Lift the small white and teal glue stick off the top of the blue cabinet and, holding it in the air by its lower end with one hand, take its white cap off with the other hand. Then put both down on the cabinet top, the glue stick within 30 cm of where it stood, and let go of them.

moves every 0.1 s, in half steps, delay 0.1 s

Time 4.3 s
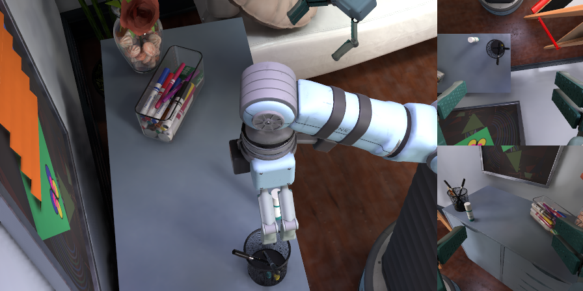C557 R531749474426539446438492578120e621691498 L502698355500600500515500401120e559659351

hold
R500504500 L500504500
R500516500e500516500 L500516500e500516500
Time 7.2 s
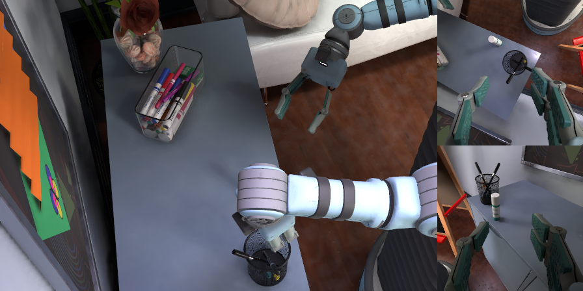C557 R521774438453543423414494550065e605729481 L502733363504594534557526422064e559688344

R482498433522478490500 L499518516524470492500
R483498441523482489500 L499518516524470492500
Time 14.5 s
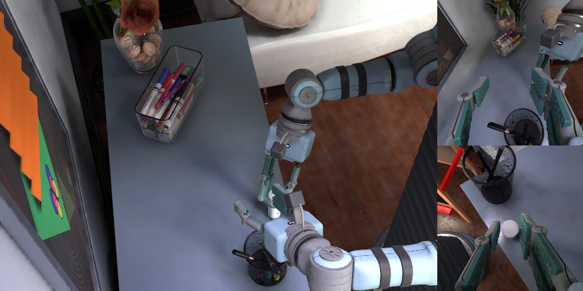C557 R508784403475583450411500546024e582731441 L500751380458548577591522536064e584722341

R500496500
R500474500
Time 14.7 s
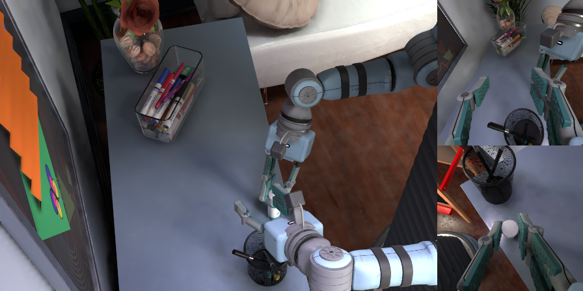C557 R508784403475583450411500546024e582731440 L500751380458548577591522536064e584722341

R500448500
R501438499
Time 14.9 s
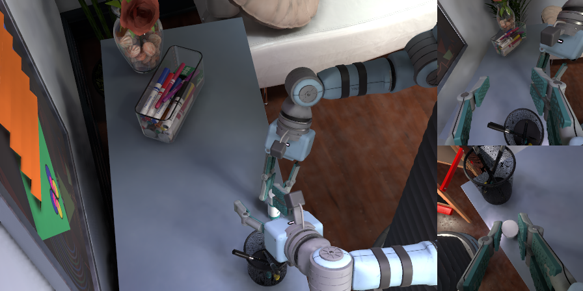C557 R508782403474583451411500546024e582731440 L500751380458548577591522536064e584722341

R501440499
R500464500
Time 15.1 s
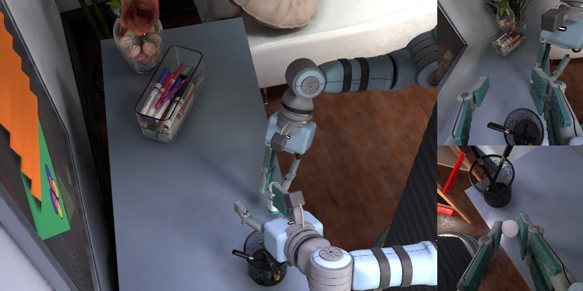C557 R508775403474583451411500546024e582731440 L500751380458548577591522536064e584722341

R500488500
hold
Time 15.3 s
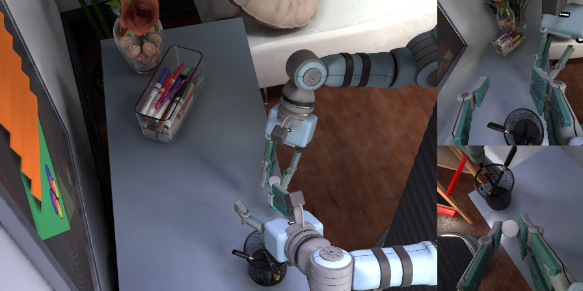C557 R508770403474583451411500546024e582731440 L500751380458548577591522536064e584722341

hold
R490482499497508497500 L503500500501498499500
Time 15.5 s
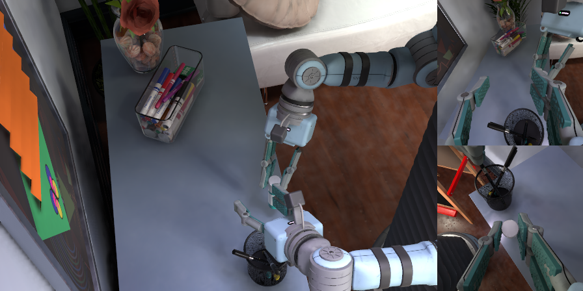C557 R508770403475583450411500546024e582731440 L500751380458548577591522536064e584722341

R480464498491516495500 L506502500503496500500
R472454499488522492500 L504504501504494498500
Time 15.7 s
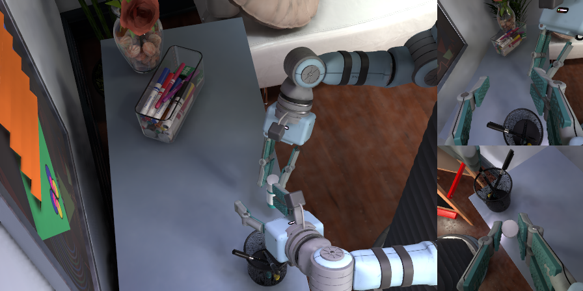C557 R507768403474583450413502549024e581730440 L500751380458548577591521537064e584723341

R469450499485526492500 L500506506507492498500
R469450499484528491500 L498506509507490498500
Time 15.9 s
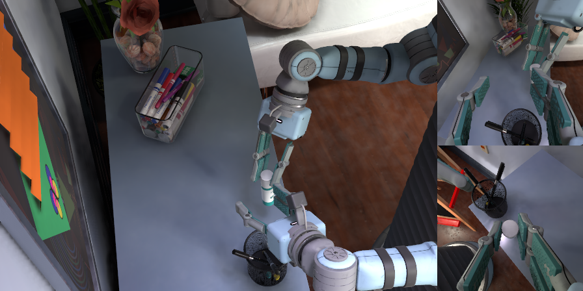C557 R503763403472581449418507556024e578729441 L500751380456547577590520539064e585724342

R470450497484530491500 L495506509508488497500
R472452499485530492500 L495504509508488497500
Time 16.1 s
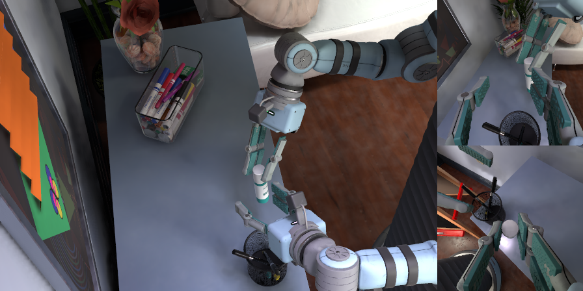C557 R500757402469579447425514565024e576728441 L500752381453545576588518544064e586724342

R472452499485528492500 L495506509508490497500
R470452497484528491500 L496504507507490498500
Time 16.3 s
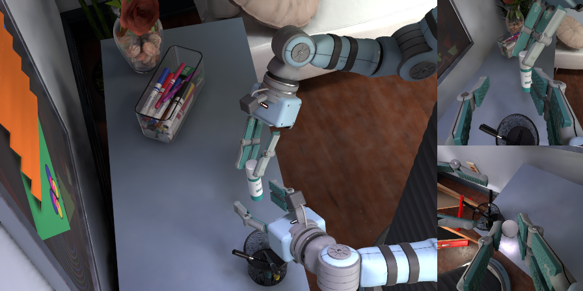C557 R496751402465577446435522573024e573726441 L499753382450543575586514549064e587725344

R469450499485528492500 L496504507506492497500
R470454500487524494500 L496504507504494498500
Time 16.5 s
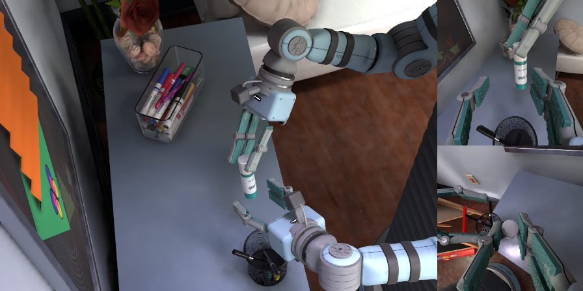C557 R494747402463575446442527577024e571725441 L499753382448542575585513551064e588726344

R476460500488520495500 L495502506503494500500
R486476501
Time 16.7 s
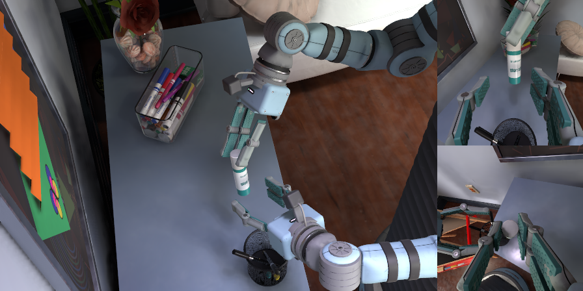C557 R490742402460574446450532580024e569723441 L498754383447541574584512553064e588726345

hold
hold
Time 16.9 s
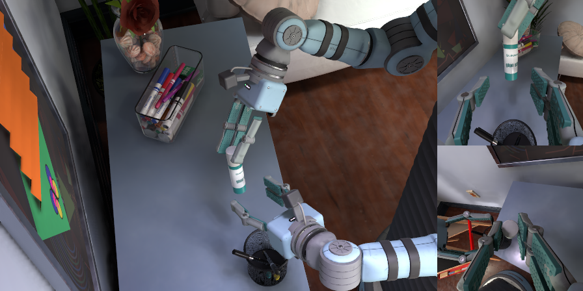C557 R489740402459573446452533581024e567722441 L498754383446541574583512554064e588726346

R501500499
R501500499500502500500
hold
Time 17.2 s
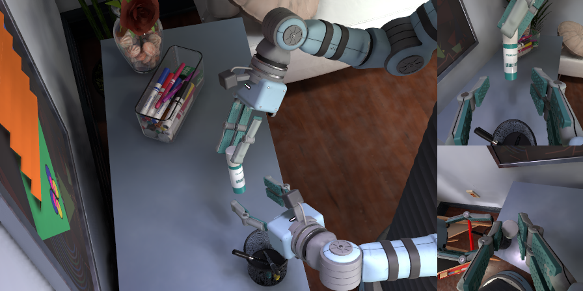C557 R489740402459573446452533581024e567722441 L498754383446541574583512554064e589726346

hold
R500498500 L495504509
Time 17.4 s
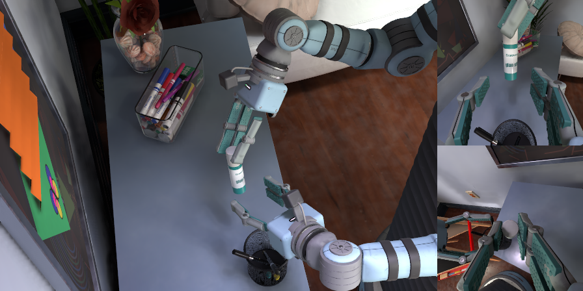C557 R489740402459573446453533581024e568722441 L498754383446541574583512554064e589726345

L484510523
L476516535
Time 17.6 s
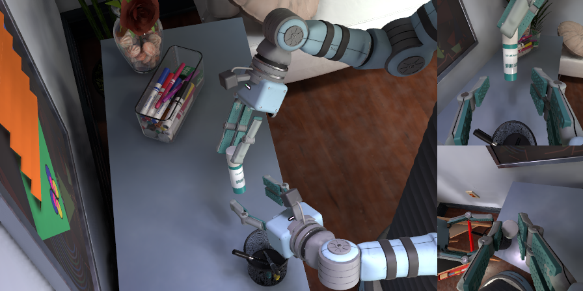C557 R489740402459573446453533582024e568722441 L497754385446541574583512554064e588725346

L471522544
L474520541
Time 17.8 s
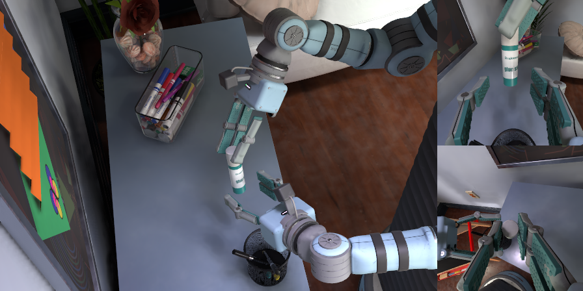C557 R489740402459573446453533582024e568722441 L494756389446540574583512554064e585723347

R500500500 L478516534
L485510519
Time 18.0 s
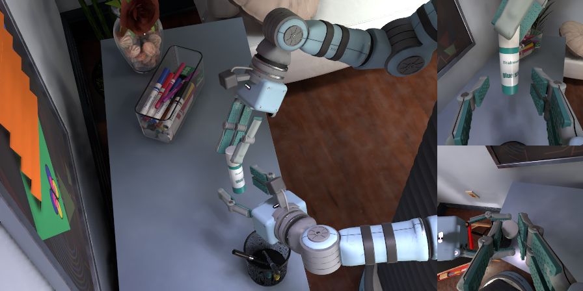C557 R489740402459573446453533581024e568722441 L491759394447540574583512554064e579718349

hold
L500500500501500499500
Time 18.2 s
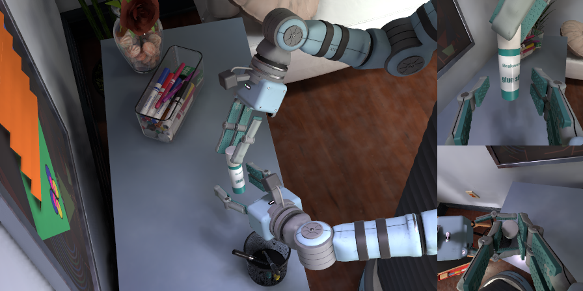C557 R489740402459573446453533581024e568722441 L490759395446540574583512554064e578717350

hold
hold
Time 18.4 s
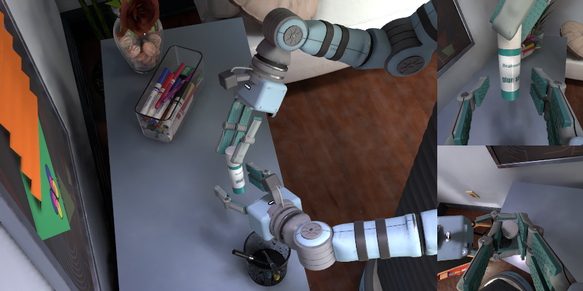C557 R489740402459573446453533581024e568722441 L490759395447540574583511554064e577716349

L501500501500500500460
L501500501500500500460
L500500500500500500460
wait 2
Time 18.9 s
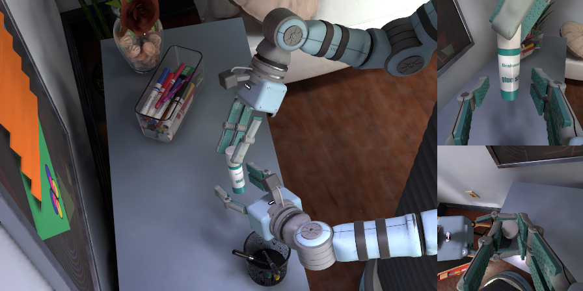C557 R489740402459573446453533581024e568722441 L490760395447540574583511554064e577716350

hold
L500500500499500501460
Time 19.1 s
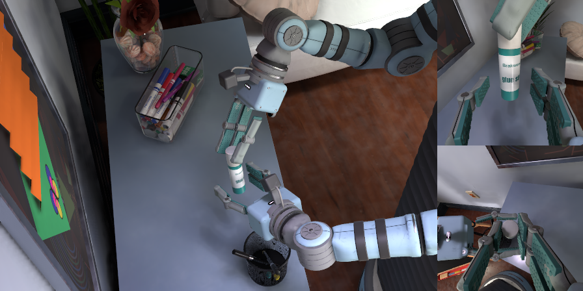C557 R489740402459573446453533581024e568722441 L490760395447540574583511554061e577716349

L500500500500500500460
L501498501500500500473
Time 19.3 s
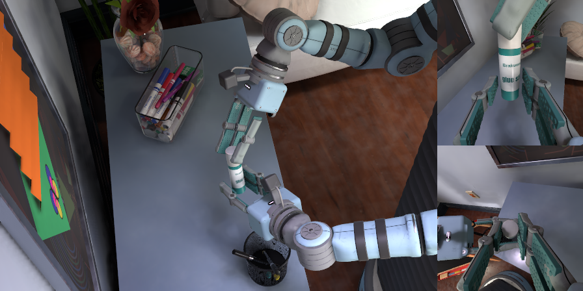C557 R489740402459573446453533581024e568722441 L490760395447540574583511554027e577716350

hold
hold
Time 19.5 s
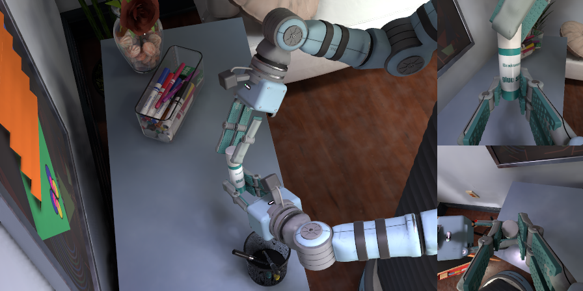C557 R489740402459573446453533581024e568722441 L490759395446540574583511554023e577716350

R499496501
R499488504 L500500500
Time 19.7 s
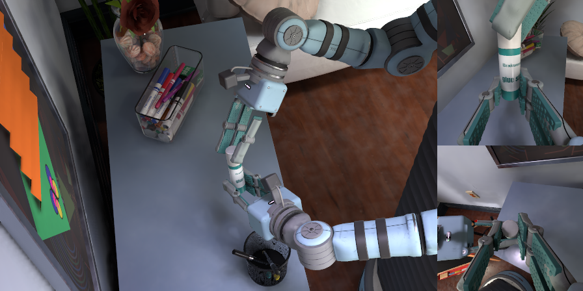C557 R489740402459573446453533581024e568722441 L490759395447540574583511554023e577716350

R499480507
R499474507
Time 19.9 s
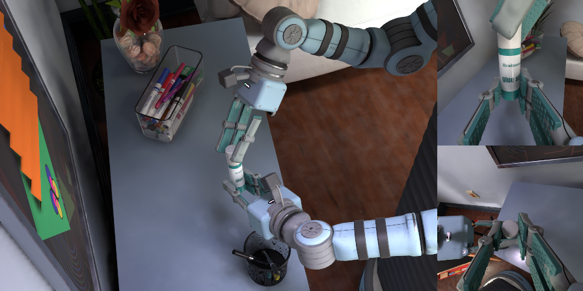C557 R489739402459573446453533582024e567721441 L490759395446540574583511554023e577716350

R498464511
R498460514
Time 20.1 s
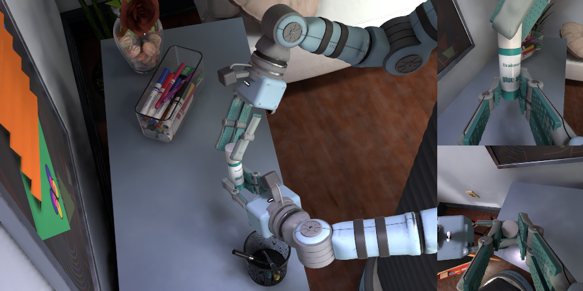C557 R489737403459573446453533582024e566721441 L490759395446540574583512554023e577716350

R498472509
R499488504
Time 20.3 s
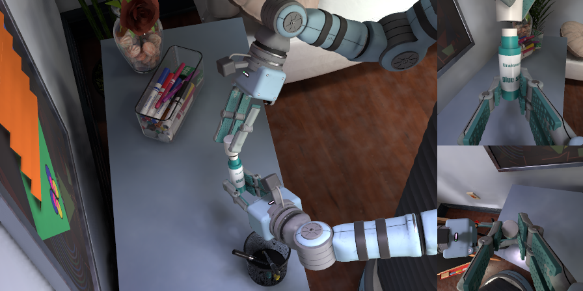C557 R488732404458573446453533582024e564719443 L490760395447540574583511554023e577716350

hold
hold
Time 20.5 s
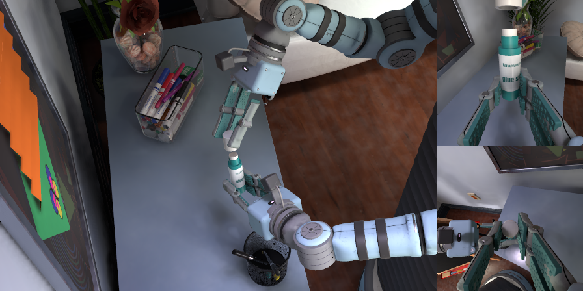C557 R488731405459573446453533581023e564719443 L490760395447540574583511554023e577716350

R502502504
R503518524503498500500
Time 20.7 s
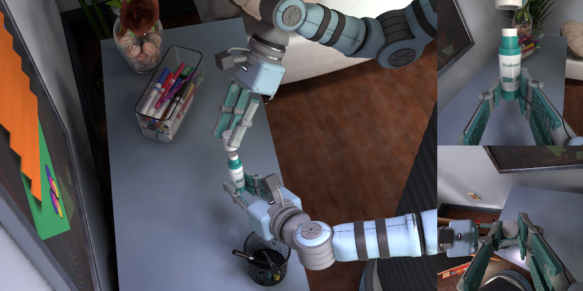C557 R488731405459573446453533581023e564719443 L490760395447540574583511554023e577716350

R504538544507498501500
R508564551510498504500
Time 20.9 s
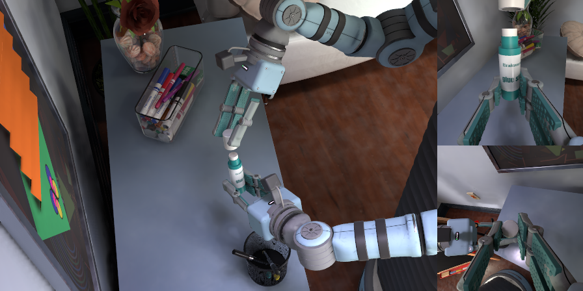C557 R489734408459574447452532581023e565720447 L490760395447540574583511554023e577716350

R511588548513496506500
R513602536514494505500
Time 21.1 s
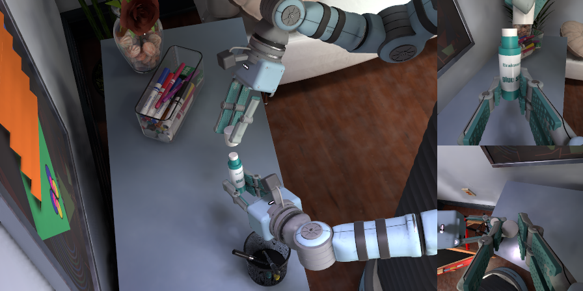C557 R489739412459575448451529582023e567722449 L490760395447540574583511554023e577716350

R513604528517496505500
R512606519519496506500
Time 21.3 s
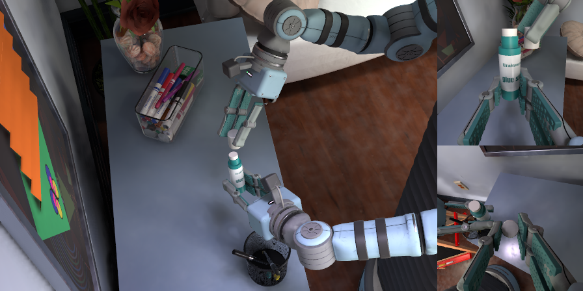C557 R490750416458577451448525582023e571724451 L490760395447540574583511554023e577716350

R511604515519496506500
R511608512517496505500
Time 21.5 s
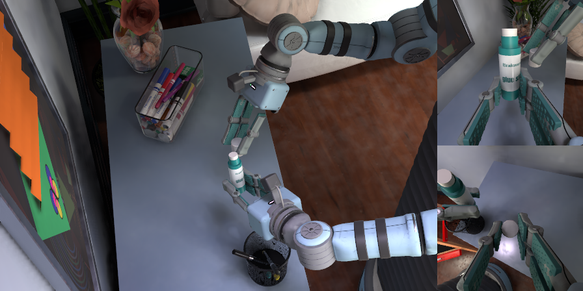C557 R491761419458579455446518582023e575727451 L490760395447540574583511554023e577716350

R509606508517496505500
R507606504516496506500
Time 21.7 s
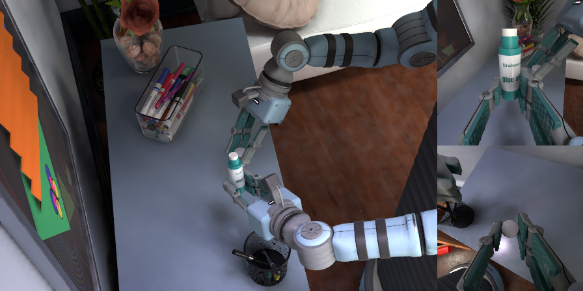C557 R492773420457581459445512582023e577728450 L490760395446540574583511554023e577716350

R507602504514498505500
R504586501512498505500
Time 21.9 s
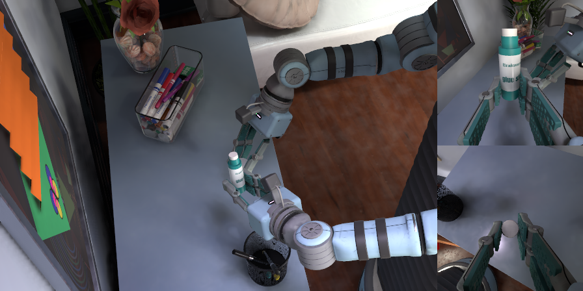C557 R493785421456582463443507582023e577729448 L490760395446540574583511554023e577716350

R501560501509498502500
R501540499
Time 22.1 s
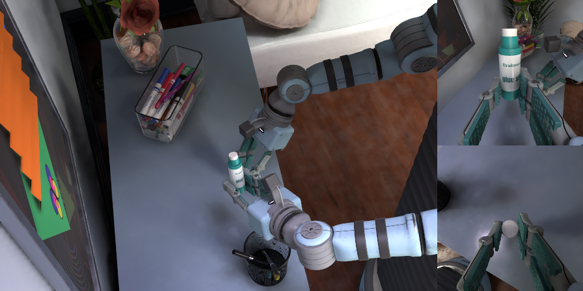C557 R493795421455583465442503581023e576728446 L490760395446540574583511554023e577716350

R501526499
R501514499
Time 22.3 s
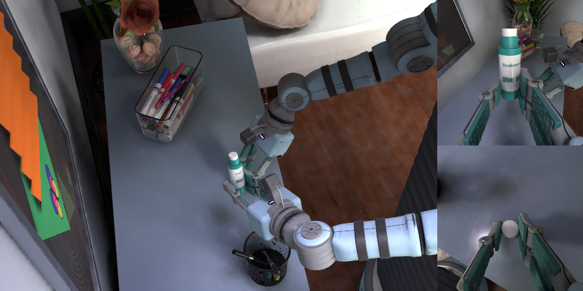C557 R493800421456583467441501581023e573726445 L490760395446540574583511554023e577716350

hold
hold
